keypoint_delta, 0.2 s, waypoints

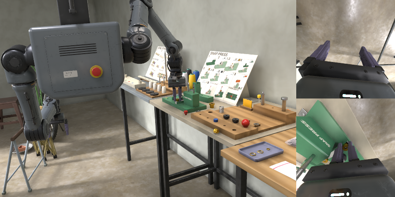R 136 416 1477, 0 100 0, -100 0 3, 19. L -583 595 1514, 0 100 0, -98 0 -19, 94. Base. Camera 1268, -2 26 96, 100 7 0

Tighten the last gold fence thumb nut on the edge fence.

R502500500514500499484500500 L500500499 B500500500
